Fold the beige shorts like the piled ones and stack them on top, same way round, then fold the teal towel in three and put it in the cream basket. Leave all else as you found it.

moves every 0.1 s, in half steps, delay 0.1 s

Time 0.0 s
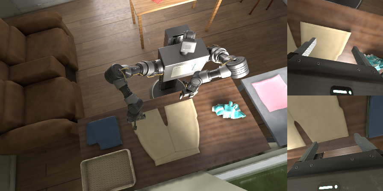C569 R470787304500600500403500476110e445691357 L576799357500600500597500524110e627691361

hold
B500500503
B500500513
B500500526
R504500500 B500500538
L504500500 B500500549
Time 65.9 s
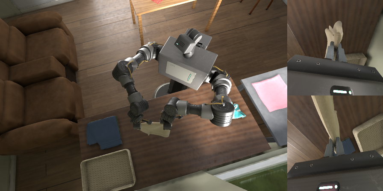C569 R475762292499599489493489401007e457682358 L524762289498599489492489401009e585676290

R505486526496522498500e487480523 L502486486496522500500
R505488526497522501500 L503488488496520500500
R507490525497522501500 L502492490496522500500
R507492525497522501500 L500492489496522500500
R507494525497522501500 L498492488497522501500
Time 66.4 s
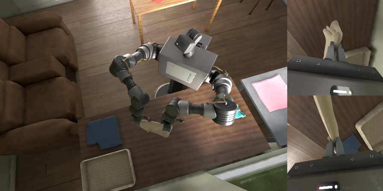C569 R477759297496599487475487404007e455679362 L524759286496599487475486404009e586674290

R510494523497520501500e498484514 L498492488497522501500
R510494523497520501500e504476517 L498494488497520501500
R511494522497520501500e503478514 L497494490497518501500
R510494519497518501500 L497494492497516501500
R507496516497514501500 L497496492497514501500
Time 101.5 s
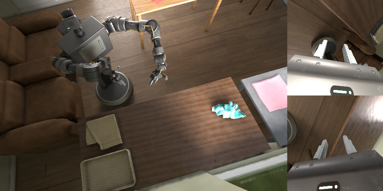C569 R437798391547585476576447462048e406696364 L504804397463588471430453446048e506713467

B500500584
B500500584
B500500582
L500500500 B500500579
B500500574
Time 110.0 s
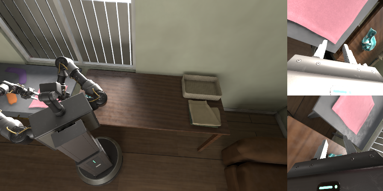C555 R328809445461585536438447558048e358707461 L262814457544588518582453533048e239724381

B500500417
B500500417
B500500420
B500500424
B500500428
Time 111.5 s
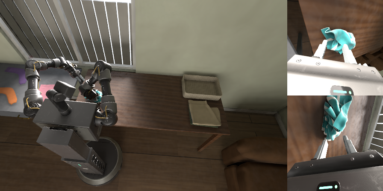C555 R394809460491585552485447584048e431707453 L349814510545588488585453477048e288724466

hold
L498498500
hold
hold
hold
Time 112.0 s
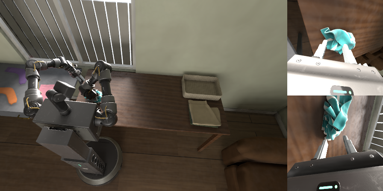C555 R394809460491585552485447584048e431707453 L349814509545588488585453477048e288724466

hold
R496510502504500500500
R490522505506498502495
R485534509510498503500
R485542515512498503490
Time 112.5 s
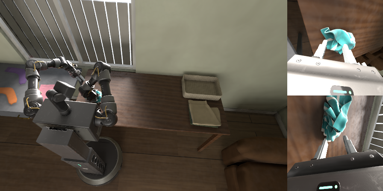C555 R392812460490583555485445582044e429709453 L349814509545588488585453477048e288724466

R483544517514496503500
R483544519514496503497
R485542517514498503500
R487542519514498503497
R489542523512498503500e490560505
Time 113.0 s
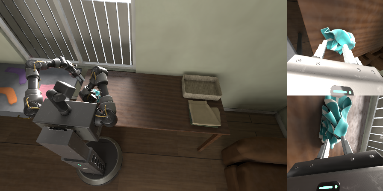C555 R388823465487576564485435574032e421723454 L349814509545588488585453477048e288724466

R489540525510500503500e509566511
R493534522508500502500e512554509
R497524516506500500500e502534504
R500512508504500500500
hold
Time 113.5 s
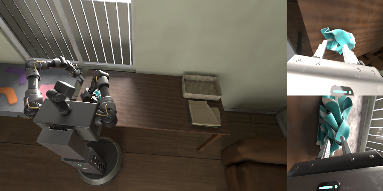C555 R386832471486571569486429569032e421737456 L349814509545588488585453477048e288724466

hold
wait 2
R498500504
R498502508
R497504512e520510507
R497502516e530514510
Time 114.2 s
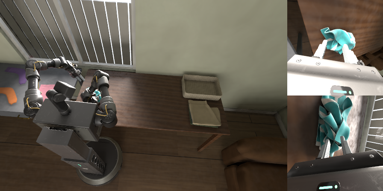C555 R386832471486571569485429569032e422737456 L349814509545588488585453477048e288724466

R497500520e532512508
R497500518e532514508
R495500518e530514510
R495498518e528512507
R495498516e526512505
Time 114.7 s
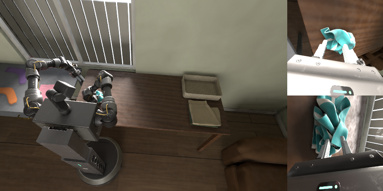C555 R385832476486571569486429569032e430741458 L349814509545588488585453477048e288724466

R499496516e526510505
R497496514
R499496510500500500489
R500498502
R500504494500500500479
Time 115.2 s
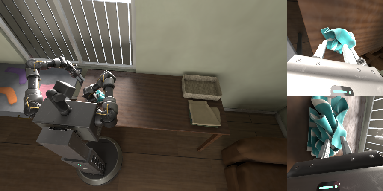C555 R384831480486571569486429569032e434742459 L349814509545588488585453477048e288723466

R501508490
R502508492500500500486
R502506494
R500504496
R500502498
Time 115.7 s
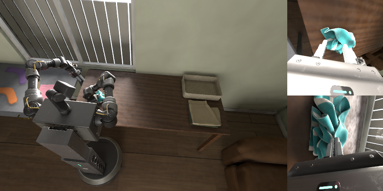C555 R385833478486571569486429569003e433743459 L349814509545588488585453477048e288723466

hold
hold
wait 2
R500496500498500500500 L500502500502500502500
R500492500498498500500 L500504500504502504500e500504500
R502488500496498500500 L500508500506504508500e506506502
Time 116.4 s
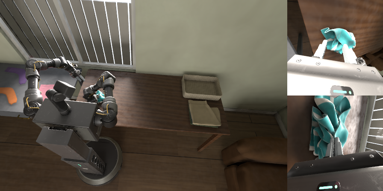C555 R385833478486571569485430570003e433743459 L349814509545589488586454477048e288723466

R502486500494498500500 L500510500505504510500e512506505
R504482502492496500500 L502512500507504512500
R506482504492496498500 L500516498509506513500
R508480506494496498500 L500516500509506513500
R508480506494498500500 L500516500509506513500
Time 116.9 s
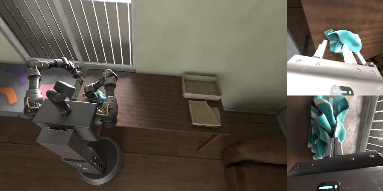C555 R386828479485575564482434573003e439738460 L349818509534594493589465469048e292724467

R510480509492498500500 L502516500509504515500e512506505
R510480509492496498500 L502518498509504515500
R510480509492496498500 L502520498507506514500
R510482509492496500500 L500518498505508514500
R513482511492498500500 L500518498503508514500
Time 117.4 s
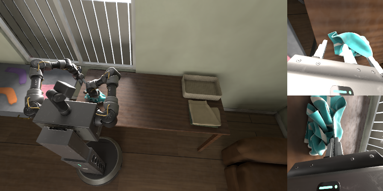C555 R388824481484579559480439577003e445733460 L349822509523597498590477463048e295725468

R517482515494498498500 L502520498503510514500e526508507
R521480517494498498500 L502520498503510514500e526514507
R523480519494498498500 L502522496501508514500e528516507
R525480519494498498500 L500522498501508514500e534514508
R527482521494498498500 L502522498501510514500
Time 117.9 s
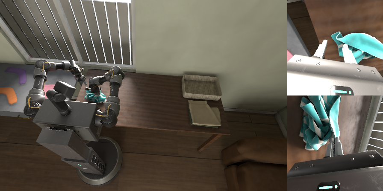C555 R393819485484582554478443579003e454728459 L349828509511599499589490456048e303727470

R527484519494498500500 L502522496503508514500
R525486519494498500500e532482494 L502520496503506512500e526516505
R519488515 L502514498502506508500e516516503
R511492511 L500508500500504506500e512514503
R506496504 L498504500
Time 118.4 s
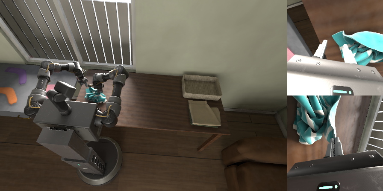C555 R399815490484585551476447581003e463724458 L350833508500600500586500450048e311731472

hold
hold
R500500498
L500500498
hold
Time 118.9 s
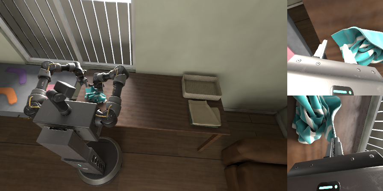C555 R399815490484585551476447581003e463724458 L350833508500600500586500450048e311732472

hold
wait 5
L504508500
L506518498500502500497
L508528496
L508534498502502500496
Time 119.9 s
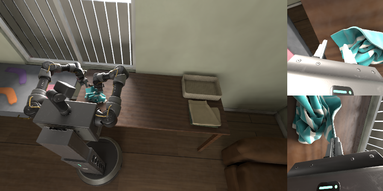C555 R399815490484585551476447581003e463724458 L350835508500600500586500449045e312734472

L506536498
L504536500500502500500
L502536500
L500536500
L500530500
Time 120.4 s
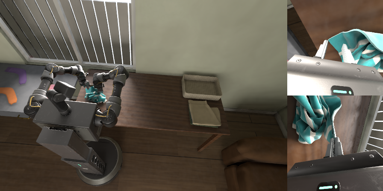C555 R399815490484585551476447581003e463724458 L352844508500600500585500448043e315740472

L500524500
hold
L500504498
hold
L500500500
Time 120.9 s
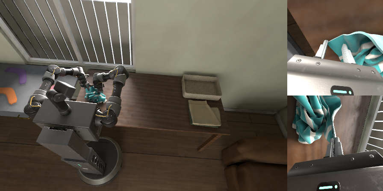C555 R399815490484585551476447581003e463724458 L352849508500600500585500448043e316744472

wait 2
L500504500
L500506500
L500506500
L500506500500500500497
L500506500500500500509
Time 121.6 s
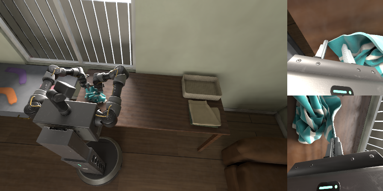C555 R399815490484585551476447581003e463724458 L352850508500600500585500448043e316745472

L500506500
hold
L500506498502500500494
L502506498
L502506498500500500490
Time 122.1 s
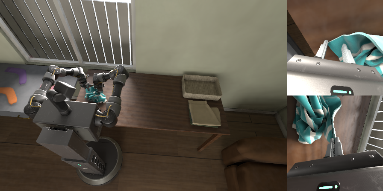C555 R399815490484585551476447581003e463724458 L352850508500600501585500448042e315745472

L504506496
L500506498500500502493
L502506498
L500506498500500500495
L502506498500500500500
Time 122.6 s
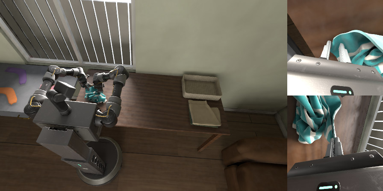C555 R399815490484585551476447581003e463724458 L353850507500600500585500448025e316745472

L502506498500500500494
hold
L500508498500500502495
L502506496
L502506496500500500497
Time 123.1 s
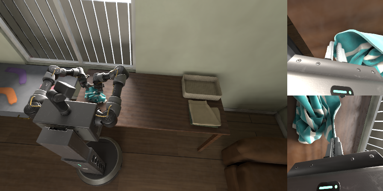C555 R399815490484585551476447581003e463724458 L353850507500600500585500448010e316745472

L502508496500500500500
L502506496
L504506496
hold
hold
